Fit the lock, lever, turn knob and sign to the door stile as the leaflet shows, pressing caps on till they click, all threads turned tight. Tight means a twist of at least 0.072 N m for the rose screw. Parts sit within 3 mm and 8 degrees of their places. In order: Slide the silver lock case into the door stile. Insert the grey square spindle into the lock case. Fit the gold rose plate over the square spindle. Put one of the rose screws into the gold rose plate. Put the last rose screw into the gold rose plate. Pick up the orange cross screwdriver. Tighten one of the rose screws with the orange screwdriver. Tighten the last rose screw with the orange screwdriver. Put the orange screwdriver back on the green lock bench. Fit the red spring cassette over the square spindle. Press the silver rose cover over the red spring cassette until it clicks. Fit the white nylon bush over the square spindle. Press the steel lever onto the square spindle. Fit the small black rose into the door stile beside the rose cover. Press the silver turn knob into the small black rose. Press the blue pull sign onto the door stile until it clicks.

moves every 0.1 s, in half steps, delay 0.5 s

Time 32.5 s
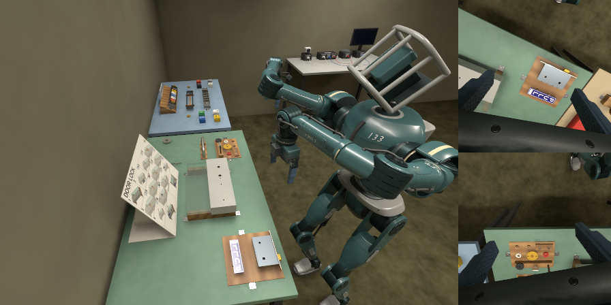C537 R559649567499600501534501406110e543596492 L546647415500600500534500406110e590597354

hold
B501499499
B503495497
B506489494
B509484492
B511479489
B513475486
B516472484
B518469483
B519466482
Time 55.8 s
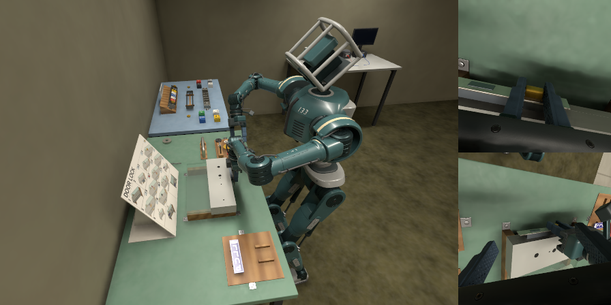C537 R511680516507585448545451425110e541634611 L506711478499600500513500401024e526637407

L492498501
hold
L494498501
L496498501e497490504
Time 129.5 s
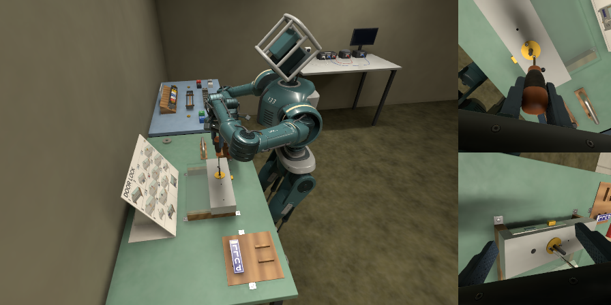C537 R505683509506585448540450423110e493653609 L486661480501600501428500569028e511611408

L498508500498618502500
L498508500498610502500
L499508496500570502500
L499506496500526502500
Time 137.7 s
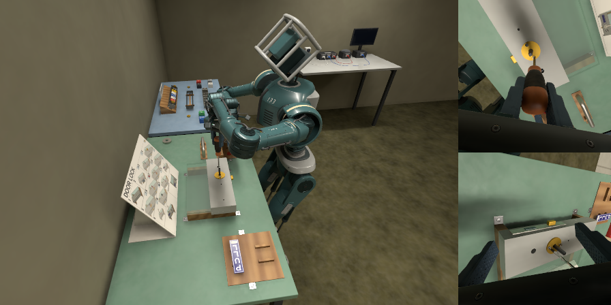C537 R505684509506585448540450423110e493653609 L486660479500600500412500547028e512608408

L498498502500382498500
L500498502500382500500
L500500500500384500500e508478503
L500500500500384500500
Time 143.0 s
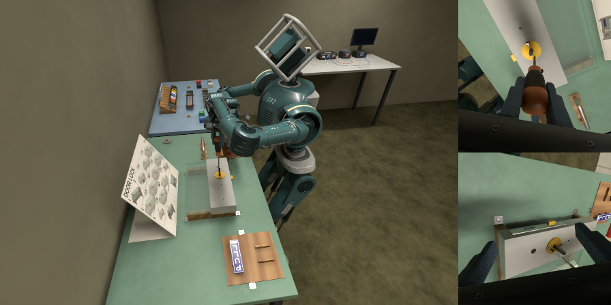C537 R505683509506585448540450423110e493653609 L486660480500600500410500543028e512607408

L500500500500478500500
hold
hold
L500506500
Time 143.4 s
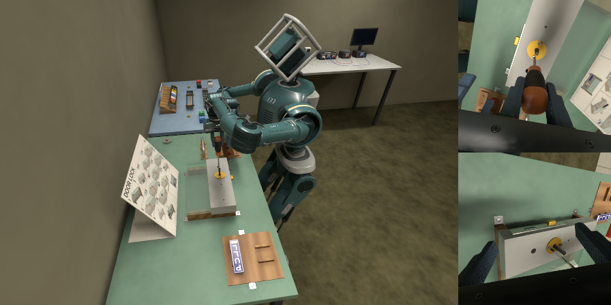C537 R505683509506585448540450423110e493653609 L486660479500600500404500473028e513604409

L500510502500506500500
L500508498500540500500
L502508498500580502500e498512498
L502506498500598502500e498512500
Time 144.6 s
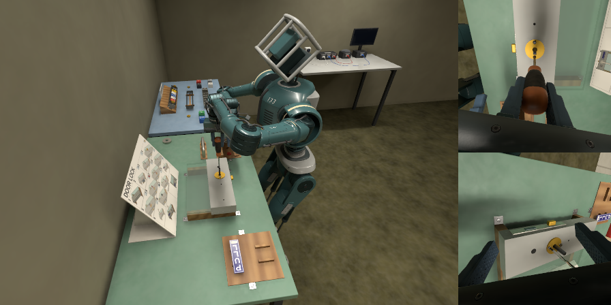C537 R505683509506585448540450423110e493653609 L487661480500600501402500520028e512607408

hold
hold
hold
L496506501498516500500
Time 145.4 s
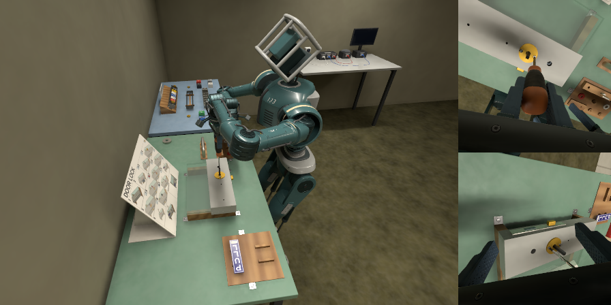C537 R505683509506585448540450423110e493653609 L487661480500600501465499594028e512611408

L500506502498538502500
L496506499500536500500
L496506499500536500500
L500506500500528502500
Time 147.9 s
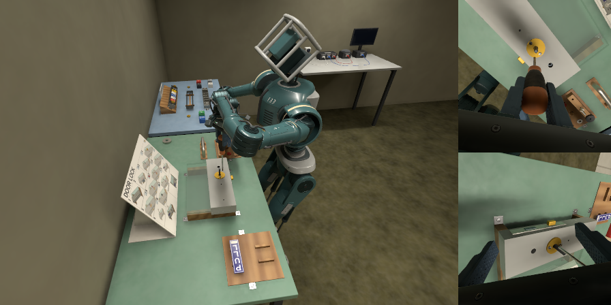C537 R505683509506585448540450423110e493653609 L491658479500600500427500568028e514606407

L495500479502408500500e520488486
L490500483500408500500e515484494
L486498486500408500500e510488497
L485500488500408500500e508490497
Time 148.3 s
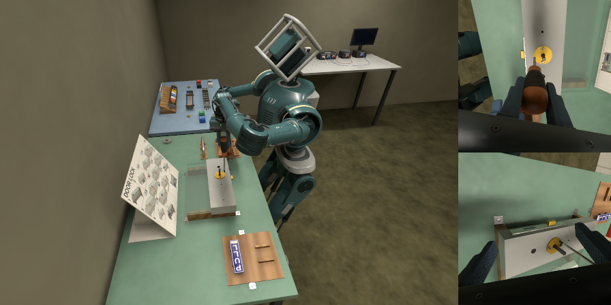C537 R505683509506585448540450423110e493653609 L493658476500600500400500505028e518603404

L487500490500408500500e506490499
L491498495500410502500e504490501
L491498495500426500500e504490501
L493500493502446500500e506492499
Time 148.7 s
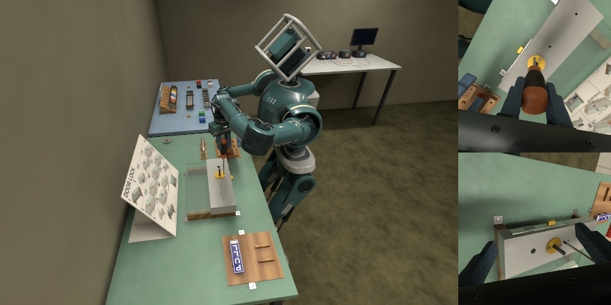C537 R505683509506585448540450423110e493653609 L492658471500600500420500440028e521601401

L496500497500470500500
L498500500500490500500
hold
hold
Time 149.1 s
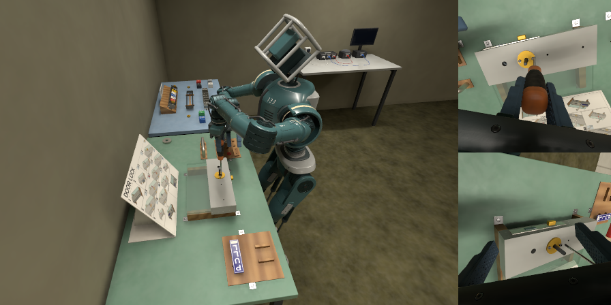C537 R505683509506585448540450423110e493653609 L489658469500600500469500405028e523599401

L500500502500494500500
L499502506500488500500
L499502510500486500500
L497502510500488500500
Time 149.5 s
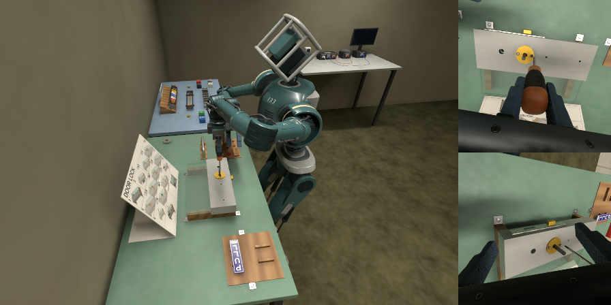C537 R505683509506585448540450423110e493653609 L488658468500600500503500400028e523598401

L499502506500492500500
L500502502
L500508500
L500514500500508500500
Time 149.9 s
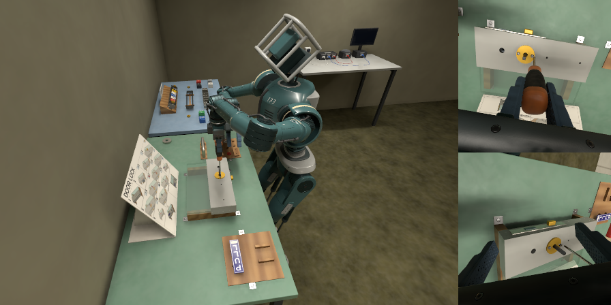C537 R505683509506585448540450423110e493653609 L488658469500600500508500400028e523598402

L500510498500546500500
L500506498500588500500
L500506498500606500500e499512496
L500506500498610500500
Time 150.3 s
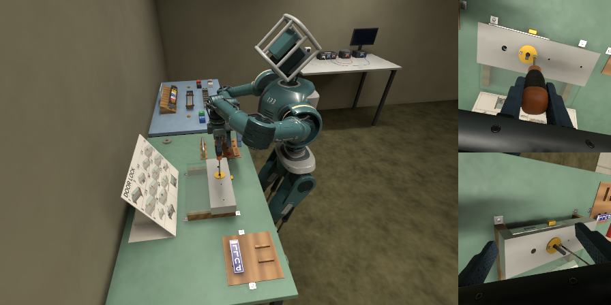C537 R505683509506585448540450423110e493653609 L488659470500600500514500401028e522597403

L502506500498612502500
L499506496500612500500
L499506496500610500500e499516496
L498506500498610500500
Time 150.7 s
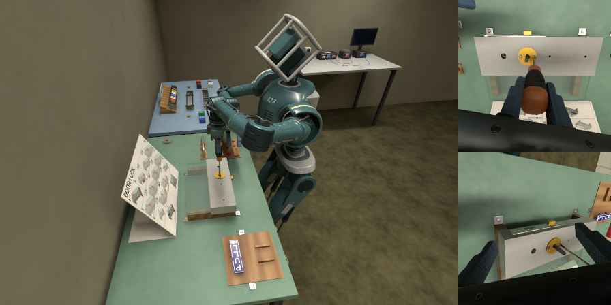C537 R505683509506585448540450423110e493653609 L488660470500600500480500402028e521600402

L500506498498612502500
L500506498498612502500e496516497
L496506499498610500500
L496506497498610500500
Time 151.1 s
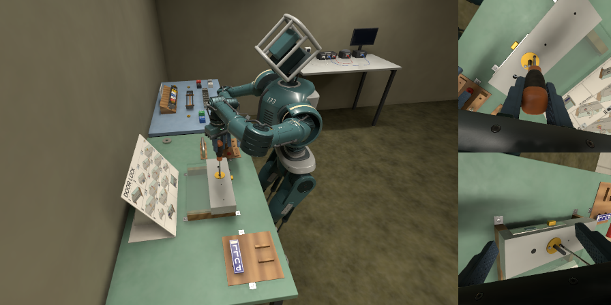C537 R505683509506585448540450423110e493653609 L488660470500600500415500448028e520604401

L500506498498612502500e498512498
L499506496500612502500
L498506500498612502500
L498506500498610502500e496510501
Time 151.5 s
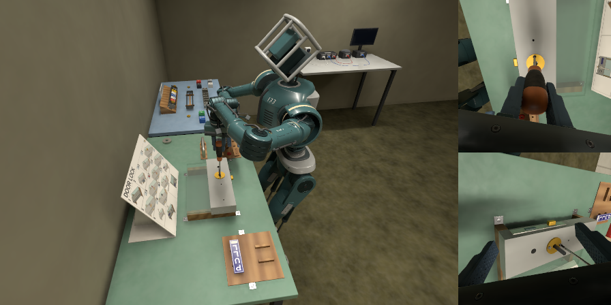C537 R505683509506585448540450423110e493653609 L488660470500600501404500528028e520606401

L498506500498610502500
L499506496500610502500
L498506498500612502500e500510498
L496506501498604500500
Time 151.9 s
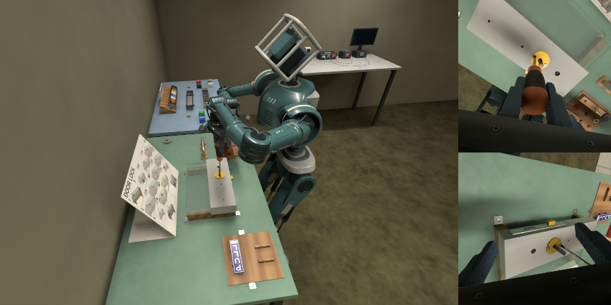C537 R505683509506585448540450423110e493653609 L488660470500600500447500585028e519609401

L498506500498566502500
L498506498500524502500
L498506498
hold
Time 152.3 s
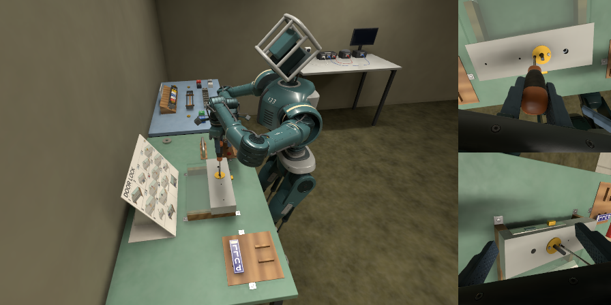C537 R505683509506585448540450423110e493653609 L488661470500600500536500593028e518612401

L498504500
L498498500
L498492500500492502500
L498492500500452502500
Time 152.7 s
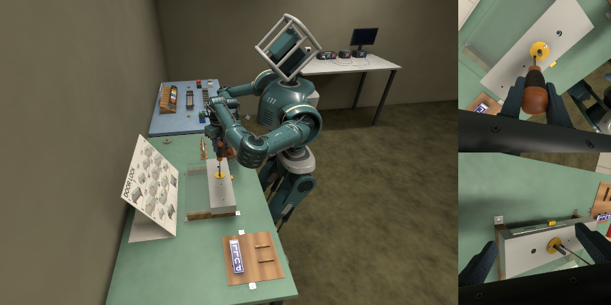C537 R505683509506585448540450423110e493653609 L488661470500600500576500565028e518613401

L498496500500408502500
L500500498502388500500e506484499
L500500498502384500500
L501498496502384500500
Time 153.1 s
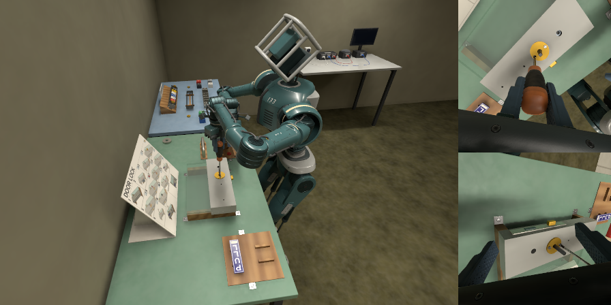C537 R505684509506585448540450423110e493653609 L488661470500600500576500565028e517613401

L500498502500384500500e504482501
L502500502500382500500
L500500502500382500500
L500500498502384500500e506486499
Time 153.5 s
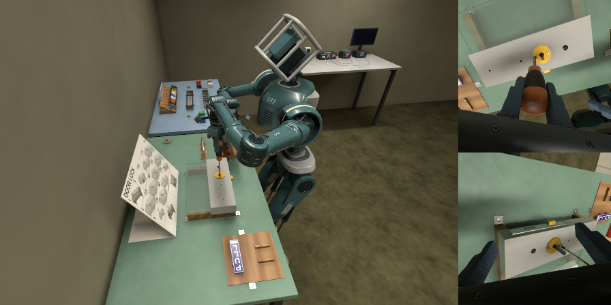C537 R505683509506585448540450423110e493653609 L488660470500600500529500596028e518611401

L500500498502384500500
L502500500500384500500
L502500502500384500500e504484503
L502500498502382500500
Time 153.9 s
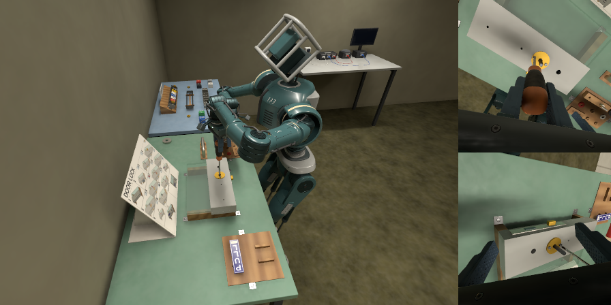C537 R505684509506585448540450423110e493653609 L488659470500600500454500589028e519608401

L500498498502382500500e508480503
L500498502500382500500
L502500502500384500500
L500500500502384500500e505484505
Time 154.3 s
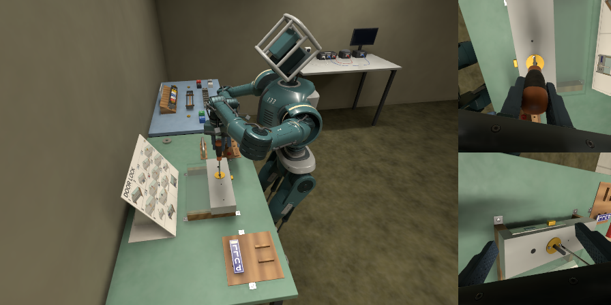C537 R505683509506585448540450423110e493653609 L488660470500600500401500510028e520605401

L500500500502384500500
L500498502500382500500e505478507
L500500502500382500500
L500500498502384500500e509478505
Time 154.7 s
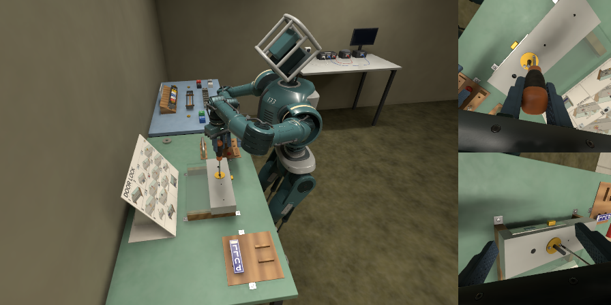C537 R505683509506585448540450423110e493653609 L488659470500600500429500430028e521601402

L500500498502392500500
L500498502500432500500
L498500502500476500500
L498500500500496500500
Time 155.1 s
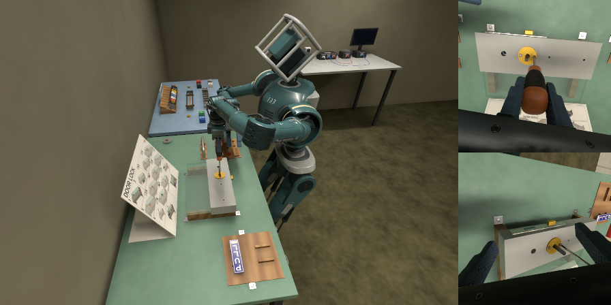C537 R505683509506585448540450423110e493653609 L488660470500600500509500400028e522597403

hold
hold
L502506498
L502512498500508500500
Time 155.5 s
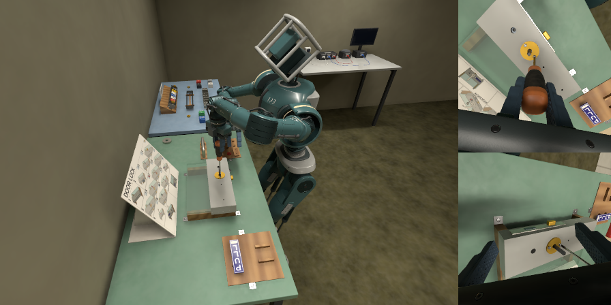C537 R505683509506585448540450423110e493653609 L488659470500600500573500432028e523593404

L500510498500544500500
L500508500498586500500
L502506500498606500500e495516495
L501506496500610500500
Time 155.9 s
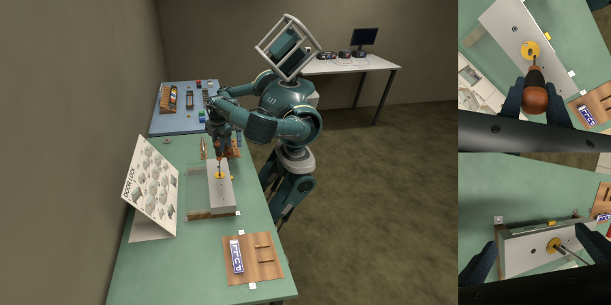C537 R505683509506585448540450423110e493653609 L488660470500600500574500433028e523593404

L501506496500610500500
L500506498498610500500e494516497
L500506500496610499500
L500506500496610499500
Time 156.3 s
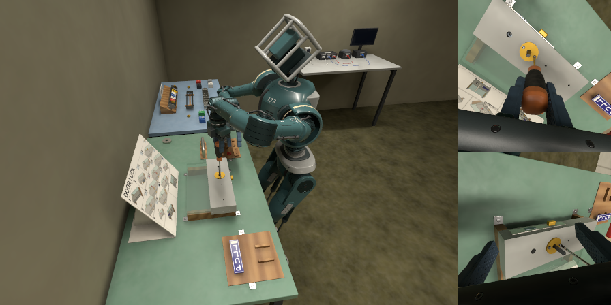C537 R505683509506585448540450423110e493653609 L488661470500600500549500413028e523596403

L501506496498610500500e496514497
L501506496498610500500
L499506496498610500500
L498506500496612499500
